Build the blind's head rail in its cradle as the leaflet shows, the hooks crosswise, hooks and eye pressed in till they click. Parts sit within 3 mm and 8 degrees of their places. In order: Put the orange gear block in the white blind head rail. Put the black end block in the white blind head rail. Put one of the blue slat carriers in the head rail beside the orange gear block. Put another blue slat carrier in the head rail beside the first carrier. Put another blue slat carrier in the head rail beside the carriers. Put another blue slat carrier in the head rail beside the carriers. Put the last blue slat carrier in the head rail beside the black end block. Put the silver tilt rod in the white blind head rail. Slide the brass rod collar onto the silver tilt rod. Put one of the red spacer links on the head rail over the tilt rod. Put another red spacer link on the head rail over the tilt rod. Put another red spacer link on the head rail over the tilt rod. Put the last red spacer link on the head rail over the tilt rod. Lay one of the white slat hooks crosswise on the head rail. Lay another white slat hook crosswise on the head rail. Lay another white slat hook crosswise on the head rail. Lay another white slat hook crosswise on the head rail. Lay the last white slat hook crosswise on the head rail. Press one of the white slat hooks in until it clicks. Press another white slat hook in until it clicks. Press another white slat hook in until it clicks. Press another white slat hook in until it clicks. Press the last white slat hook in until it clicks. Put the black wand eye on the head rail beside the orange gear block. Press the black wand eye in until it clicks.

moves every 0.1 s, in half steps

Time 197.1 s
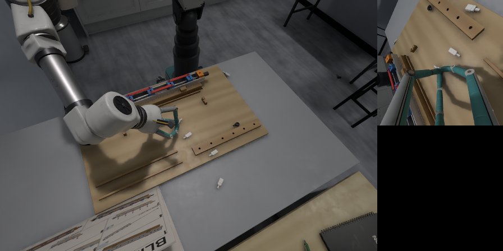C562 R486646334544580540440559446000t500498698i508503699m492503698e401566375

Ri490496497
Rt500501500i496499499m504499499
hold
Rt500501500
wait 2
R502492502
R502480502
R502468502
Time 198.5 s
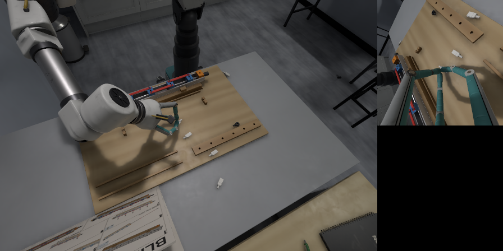C562 R486640334544581540440559446001t500497699i508504699m492504699e400564375

Rt500500501i497498501
Ri496498500m504498500
R502498502i495497499m505497500
R504504502t500504499i494497498m504498499
R506514503498500504500t500506498i492496497m507497497
R506524503496500503500i492496497
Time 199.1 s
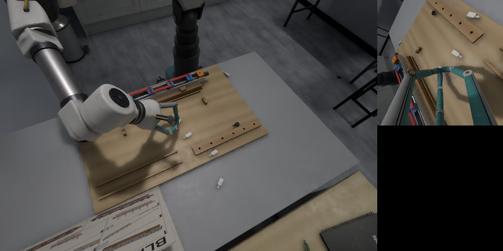C562 R486641334544581540440559446000t500497700i506503701m494504700e400564375

R506530503496500503500
R502526502m506496497
R502516502
hold
Rt500505498i493497497m506497498
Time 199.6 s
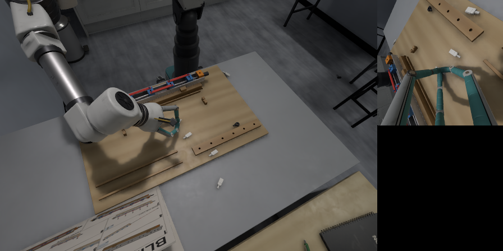C562 R487645334543582538439557445000t500496700i506502700m494503700e400565375

hold
Rt500505498m506498498
Rt500505498i494498498
Rt500503498i495499498m504499498
Rt500496499i501502499m499502499
Rt500490499i507506500m494505500
Rt500488500i509507501m492506501
Ri509507502m492506502
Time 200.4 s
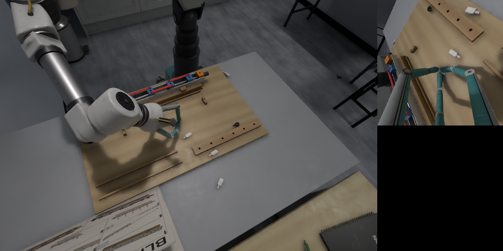C562 R487645334543582538439557445011t500486699i510504698m490505699e401565375

Rt500497500i507506501
Ri501501500m499501500
Rt500501500
hold
Ri499499500m501499500
Rt500501500i498499500
Ri499499500
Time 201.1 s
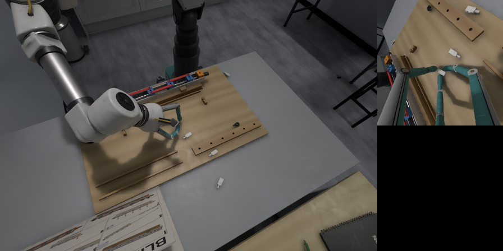C562 R487646334542582538439557445019t500484699i514508700m487508700e400566375

hold
hold
R500494502
R492480501
R482466498
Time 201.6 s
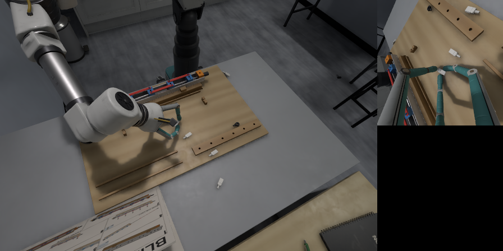C562 R486645334542582538439557445018t500485699i513508700m487508700e400565375

R467462494
R457466490
R463478491
hold
hold
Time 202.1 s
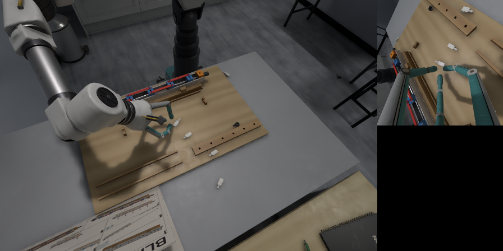C562 R480640332543582538439557445018t500485699i513508700m487508700e397564377

hold
hold
R503494494502488500500
R504490486502478498500e542496469
R506486481504470499500
R506486481502472496500
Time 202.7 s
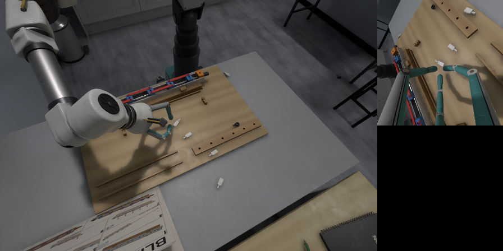C562 R480639331540581543445558440018t500485699i513508700m487508700e402564374

R504488486502480498500
hold
hold
R500496502500498500500
R501496504
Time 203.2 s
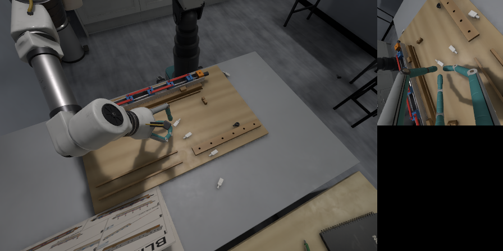C562 R480638329536580547451560436018t500485699i513508700m487508700e407563371

hold
R501498504
hold
R507504507
R517512512496498501500
R526522519496496503500
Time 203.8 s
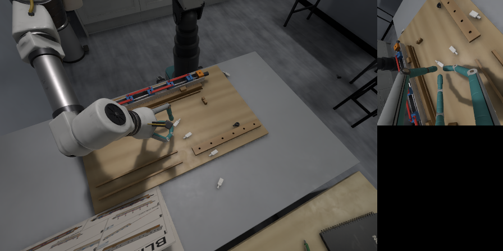C562 R481639330536581547451559436018t500485699i513508700m487508700e407564371

R531530524493496505500
R529532524
R523532523
R516526520
hold
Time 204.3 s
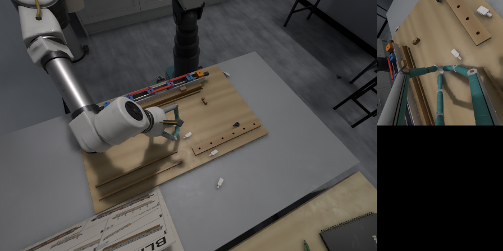C562 R485646333533583545451556434018t500485699i513508700m487508700e407565370

hold
hold
hold
Rt500502500i498499500m502499500
Rt500504500i496498500m504498500
Ri496498500m504498500
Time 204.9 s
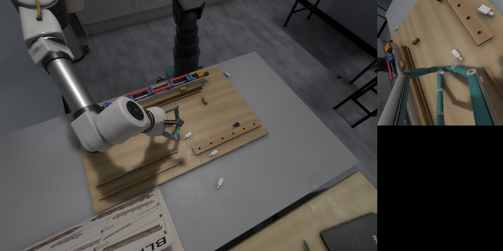C562 R486646334533583545451556434012t500488699i511506699m489506700e407565370

Rt500504500i496498500m504498500
Rt500504501i500501500m500501500
hold
R502498502t500505500
Rt500503500i499500500m502500500
Rt500504498i493497498m507497498
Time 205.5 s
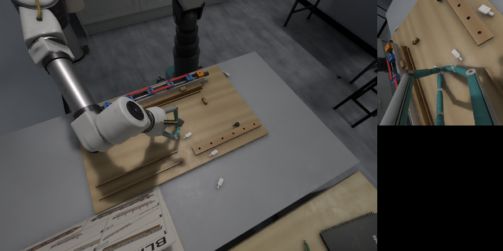C562 R486646334534583545451556434007t500495700i511506700m489506700e407565370

Rt500505497i490495496m510495496
R502496502
R501484504t500505499i491496497m510496497
R502474502t500501500i496499499m505499499
R502462502
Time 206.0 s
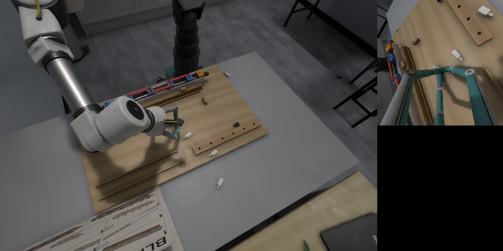C562 R486645334533583545451556434000t500497698i508503698m492503699e407565370

R500460502
R500470502
hold
hold
hold
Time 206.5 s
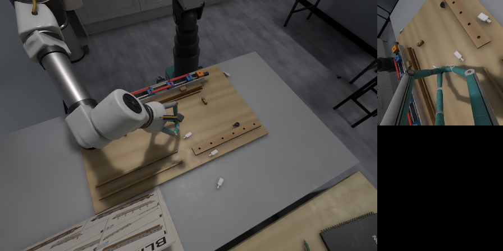C562 R486640334534583545451556434001t500497698i508503698m492503699e407564371

hold
R503494510505514505500
R504490517513528508500e489496507
R503486527522548515500
R504484535530562518500
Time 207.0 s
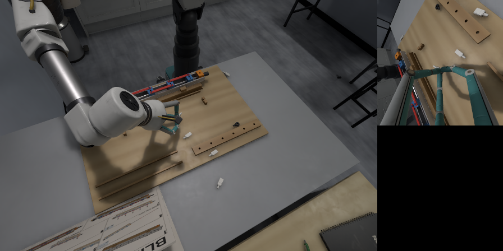C562 R486639336537581546439558447001t500497698i508503698m492503699e405563372

R505482541537574523500
R505482543541578523500
R505480543545578524500
R505482543549578524500
R506482545551576525500e462500531
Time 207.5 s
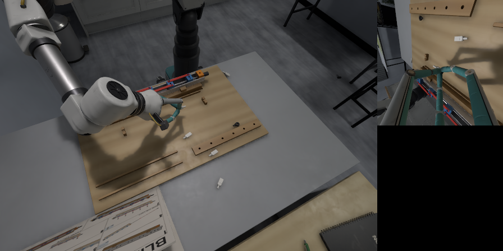C562 R488635344549574546416554502001t500497698i508503698m492503699e397563378

R506482545553576525500
R506480545555574525500
R505480543557572525500
R505482543561570524500
R507482543563568524500
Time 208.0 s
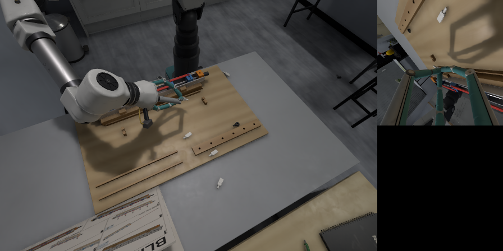C562 R490632352560565546425528560001t500497698i508503698m492503699e389564385

R506482545565566524500
R506482545567562525500
R506482545569560525500
R506482545571560525500
R506482545571558525500
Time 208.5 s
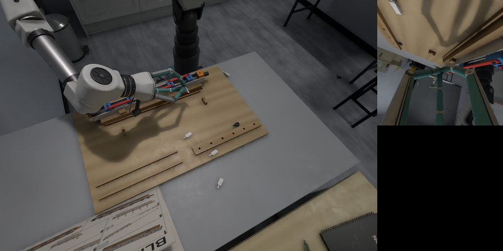C562 R492628360570554546456482588001t500497698i508503698m492503699e383566391

R507482543573556525500
R507482543575552526500
R507482543578550524500
R507482543580548524500
R506482545580546524500
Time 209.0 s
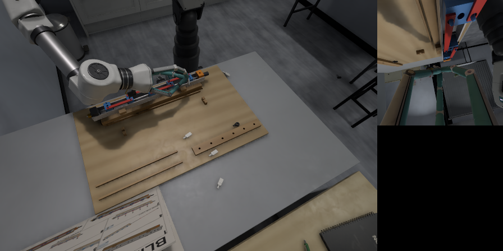C562 R493624368578543545493434575001t500497698i508503698m492503699e378567398

R506482545582542524500
R507484543582540523500
R507484543582536523500
R507486541578534522500
R506498533564526518500
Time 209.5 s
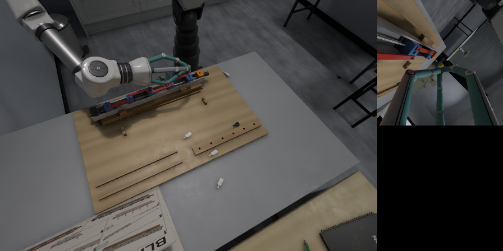C562 R495621376585531544520406528001t500497698i508503698m492503699e374568405

R503510525545518512500
R502516514526508505500
hold
hold
hold
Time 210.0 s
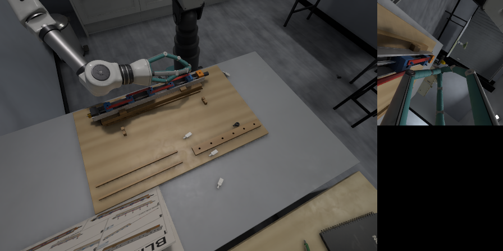C562 R495623378586527544524404512001t500497698i508503698m492503699e374569406

hold
R503500504497500506500
R505502505495500511500
R505502507492500515500
R505504507492500517500
R505506507492500517500
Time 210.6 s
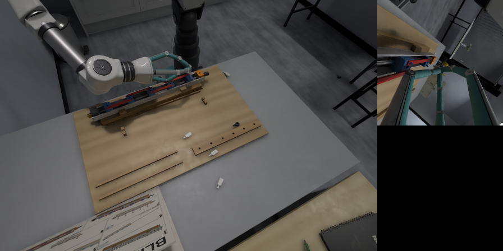C562 R496624379584533543530406515001t500497698i508503698m492503699e373569406

R507506505490502517500
R507506505490500519500
R507506507490500519500
R505506505492500517500
R505506505492500515500
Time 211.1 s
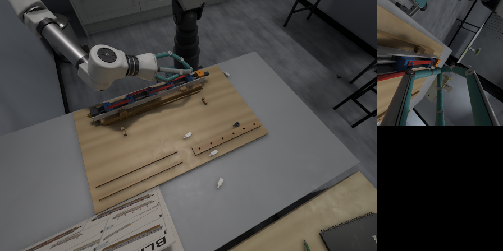C562 R497626379579546540541411520001t500497698i508503698m492503699e373568406

R503506504495500511500
R501508504
R498510502
R496508499
R494506499
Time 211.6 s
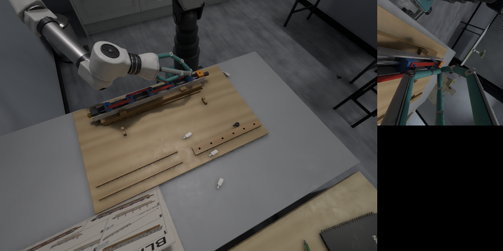C562 R496629379577551539546414522001t500497698i508503698m492503699e373568406

R492504499
hold
R496500499
hold
hold
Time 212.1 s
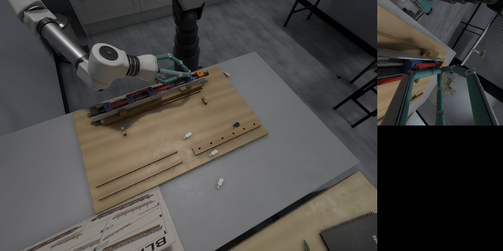C562 R495630378577551539546414522001t500497698i508503699m492504699e373568406

hold
hold
Rt500498500i498500499m502500499
Rt500492501i502502500m498502500
Rt500489501i505504501m495504500
Rt500491501i505504501m494504501
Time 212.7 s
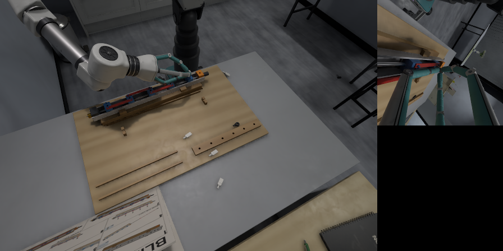C562 R495630378577551539546414522009t500489699i510505699m490505699e373568406

hold
Rm499501500
hold
hold
R487486492498500502500
R476474481495500507500
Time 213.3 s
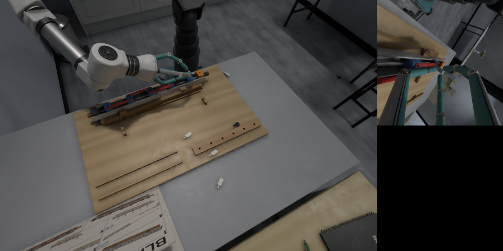C562 R494629378577551539546414522018t500485699i513508699m487508699e373568406

R485474460481498524500
R503484442466496544500
R527496429454494561500
R539504418447494570500e576456391
R545506413442494575500
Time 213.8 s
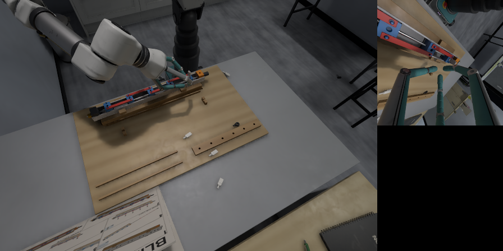C562 R495630365554580526568440542018t500485699i513508699m487508699e379565397

R546508411442494577500
R548510411442492579500
R547512413444492580500
R549514414446490580500e698412388
R549516416446490580500
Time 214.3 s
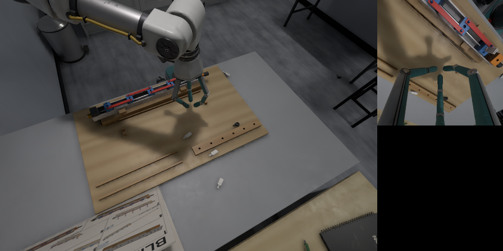C562 R500634345504600494581501558018t500485699i513508699m487508699e408549371

R549518417447490580500
R546520423452492577500
R540516437459492565500
R530514451469494551500
R518506470480496532500
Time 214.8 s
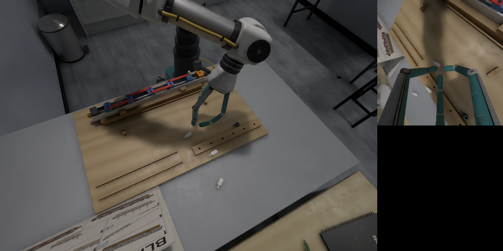C562 R505637329461586467566551555018t500485699i513508699m487508699e449540360

hold
R502500496
hold
hold
hold
R492510499500500502500
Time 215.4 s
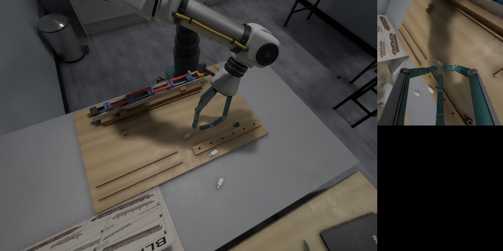C562 R505637328458583464563556554018t500485699i513508699m487508699e455540359

R480522495498500502500
R473534492
R471536488498500502500e490516497
R475536489
R479532489
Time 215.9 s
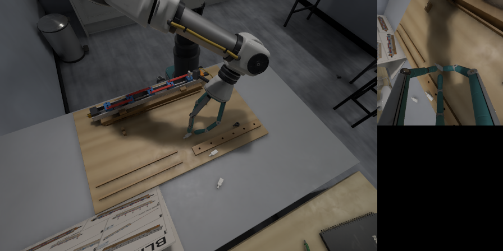C562 R501643326457582463563557553018t500485699i513508699m487508699e453542359

R485522492
hold
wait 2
Rm499500501
hold
Rt500503500i498499500m501499500
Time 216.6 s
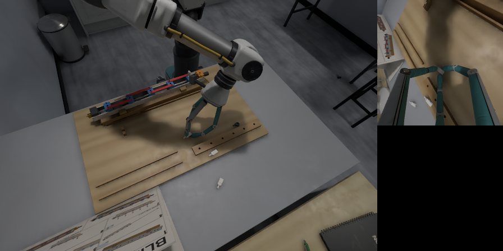C562 R499646325456582463563557553017t500485699i513507699m487507699e452544358

Rt500505500i496498500m504498500
Rt500505500
Rt500505500i496498500m504498500
Rt500505500i500501500m500501500
Rt500505500
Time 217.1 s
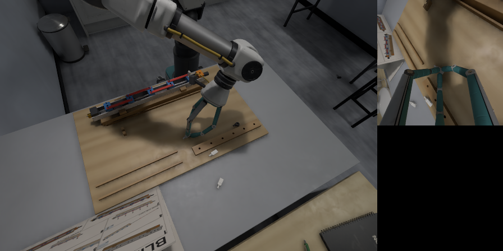C562 R499646325456582463563557553008t500493699i511506700m489505700e452544358

Rt500505500
Rt500502499i495497498m506498498
Rt500504497i489494496m511494496
Rt500504497m511494496
Rt500504498i491496497
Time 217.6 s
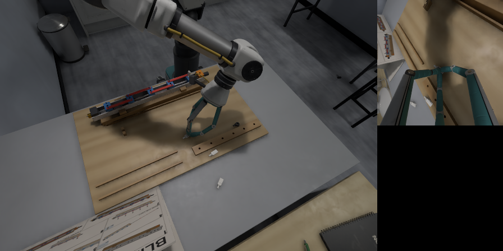C562 R499646325456582463563557553001t500497698i508503698m492503698e452544358

Rt500501500i496499499m504499499
hold
hold
Rt500501500
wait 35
R502496502
R502486502
R502474502
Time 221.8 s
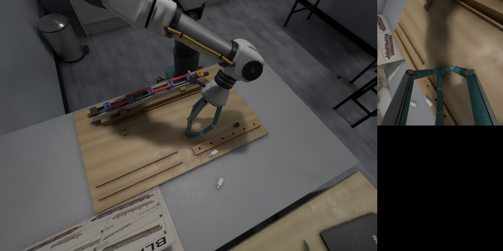C562 R499646324456582463563557553001t500496698i508503698m492503698e452544358

R502462502
R499460504
R499470504
hold
R502492502
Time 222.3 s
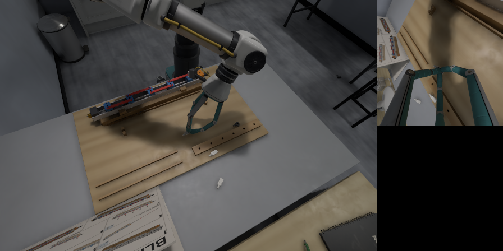C562 R499640325457582463563557553001t500496698i508503698m492503698e451541359

hold
hold
hold
R492488513508502487500
R481476526516504472500
R466462542526506451500
